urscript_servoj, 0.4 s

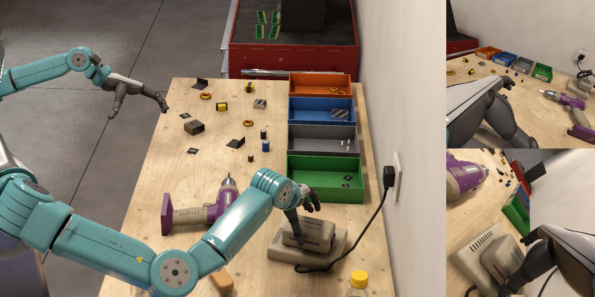R joints 55 46 -26 77 56 -61 -29, 648 -413 92, 29 -22 -93, 85 51 14, 96, tips 15 -11 124, 21 101 126, 4 104 125. L joints 71 47 -54 89 94 -56 44, 577 143 169, -20 -75 -63, -98 13 15, 96, tips 15 33 110, 21 -127 110, 4 -127 111. Torso joints 312. Camera -362 -1346 1117, 54 66 -52, 77 -64 -1
servoj([0.9634, 0.8095, -0.4531, 1.3389, 0.9806, -1.0704, -0.5068]) # right
rq_move(0) # right
set_thumb([0.015, -0.011, 0.124]) # right
set_index([0.021, 0.101, 0.126]) # right
set_middle([0.004, 0.104, 0.125]) # right
servoj([1.2472, 0.8116, -0.9439, 1.5518, 1.6433, -0.9841, 0.7710]) # left
rq_move(0) # left
set_thumb([0.015, 0.033, 0.110]) # left
set_index([0.021, -0.127, 0.110]) # left
set_middle([0.004, -0.127, 0.111]) # left
set_torso([0.312])

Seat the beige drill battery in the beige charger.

servoj([1.0990, 0.8378, -0.4437, 1.4232, 0.9977, -1.2565, -0.4364]) # right
set_thumb([0.015, -0.011, 0.123]) # right
set_index([0.021, 0.105, 0.124]) # right
set_middle([0.004, 0.104, 0.126]) # right
set_thumb([0.015, 0.034, 0.110]) # left
set_index([0.022, -0.127, 0.110]) # left
